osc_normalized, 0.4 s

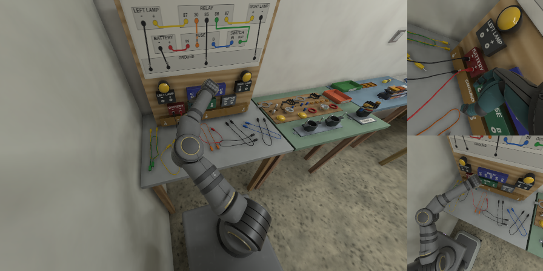R 633 24 175, 6 -8 -100, 85 53 1, 30, tips 13 10 104, 13 69 105, 5 37 62. Base. Head -15 48. Camera 16 139 669, 65 -17 -74, -26 -97 0

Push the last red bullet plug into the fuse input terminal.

[-0.049, -0.121, -0.038, 0.217, 0.089, -0.386, 0.24, 0.000, 0.000, 0.000, 0.000, 0.000, 0.000, 0.000, 0.000, 0.000, 0.000, 0.000, 0.000, 0.000, 0.000]
